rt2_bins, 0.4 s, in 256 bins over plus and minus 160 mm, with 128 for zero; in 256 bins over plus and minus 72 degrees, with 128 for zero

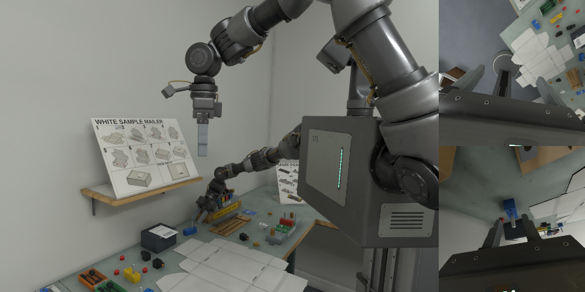R 466 -631 63, 53 41 -74, -62 79 0, 42. L 456 9 522, 0 0 -100, 0 -100 0, 110. Camera 467 640 605, -8 -99 -12, -100 8 3

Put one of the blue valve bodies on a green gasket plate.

0 146 142 102 128 128 128 157 128 128 128 128 128 128 0
